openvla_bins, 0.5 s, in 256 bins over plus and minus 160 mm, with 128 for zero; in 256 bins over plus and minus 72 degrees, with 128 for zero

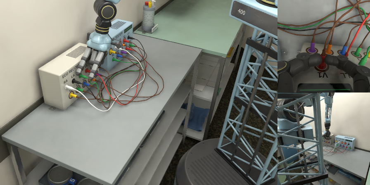R -196 -119 1343, -20 84 51, -30 45 -84, 3, tips 0 -16 158, 30 126 155, 0 11 160, -30 128 154. Base. Camera 790, 4 -82 -57

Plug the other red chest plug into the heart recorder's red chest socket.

134 131 126 128 128 128 10 128 117 134 128 128 128 128 142 136 128 124 132 128 128 128
